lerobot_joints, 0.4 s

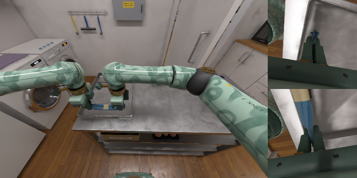R joints 93 1 -88 90 121 -112 34, 424 68 82, 0 0 -100, 100 0 0, 7. L joints 99 54 -95 119 121 -104 8, 426 230 83, -2 0 -100, 100 1 -2, 4. Torso joints 299. Base. Head 0 45. Camera 163 0 476, 71 0 -71, 0 -100 0
{"right_j1.pos": 92.9, "right_j2.pos": 1.2, "right_j3.pos": -88.3, "right_j4.pos": 89.6, "right_j5.pos": 120.6, "right_j6.pos": -111.7, "right_j7.pos": 34.5, "right_grip.pos": 6, "left_j1.pos": 99.0, "left_j2.pos": 54.3, "left_j3.pos": -95.3, "left_j4.pos": 119.3, "left_j5.pos": 120.8, "left_j6.pos": -103.5, "left_j7.pos": 7.8, "left_grip.pos": 4, "t1.pos": 298.6, "forward.pos": 0.0, "left.pos": 0.0, "turn_left.pos": 0.0, "pan.pos": 0.0, "tilt.pos": 45.0}

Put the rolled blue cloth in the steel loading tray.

{"right_j1.pos": 92.4, "right_j2.pos": 1.1, "right_j3.pos": -88.5, "right_j4.pos": 89.6, "right_j5.pos": 119.9, "right_j6.pos": -111.3, "right_j7.pos": 34.3, "right_grip.pos": 4, "left_j1.pos": 98.3, "left_j2.pos": 54.3, "left_j3.pos": -95.4, "left_j4.pos": 119.3, "left_j5.pos": 119.9, "left_j6.pos": -103.1, "left_j7.pos": 7.7, "left_grip.pos": 1, "t1.pos": 298.6, "forward.pos": 0.0, "left.pos": 0.0, "turn_left.pos": 0.0, "pan.pos": -0.1, "tilt.pos": 45.0}
